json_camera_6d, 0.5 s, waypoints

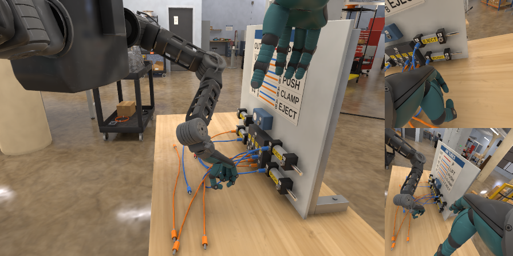R 123 -83 362, -15 87 47, 59 -31 74, 96, tips 15 -12 123, 21 106 124, 4 106 125, -13 107 122. L 102 197 757, 4 99 11, -84 9 -54, 9, tips 17 -30 106, 18 -64 108, 6 -43 74, -10 -40 66. Base. Camera 575, 0 -92 -38
{"right": {"position": [0.123, -0.083, 0.362], "rotation": [-0.790, -0.391, 0.472, 0.595, -0.305, 0.743], "gripper": 0.096, "thumb": [0.015, -0.012, 0.123], "index": [0.021, 0.106, 0.124], "middle": [0.004, 0.106, 0.125], "ring": [-0.013, 0.107, 0.122]}, "left": {"position": [0.102, 0.197, 0.757], "rotation": [0.544, 0.070, -0.836, -0.838, 0.091, -0.537], "gripper": 0.009, "thumb": [0.017, -0.030, 0.106], "index": [0.018, -0.064, 0.108], "middle": [0.006, -0.043, 0.074], "ring": [-0.010, -0.040, 0.066]}, "base": [0.000, 0.000, 0.000]}

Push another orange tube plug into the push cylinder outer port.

{"right": {"position": [0.123, -0.083, 0.362], "rotation": [-0.790, -0.391, 0.472, 0.595, -0.306, 0.743], "gripper": 0.096, "thumb": [0.015, -0.012, 0.123], "index": [0.021, 0.106, 0.124], "middle": [0.004, 0.106, 0.125], "ring": [-0.013, 0.107, 0.122]}, "left": {"position": [0.039, 0.273, 0.699], "rotation": [0.045, 0.111, -0.993, -0.999, 0.006, -0.045], "gripper": 0.009, "thumb": [0.018, -0.030, 0.107], "index": [0.017, -0.064, 0.108], "middle": [0.006, -0.043, 0.075], "ring": [-0.010, -0.040, 0.066]}, "base": [0.000, 0.000, 0.000]}
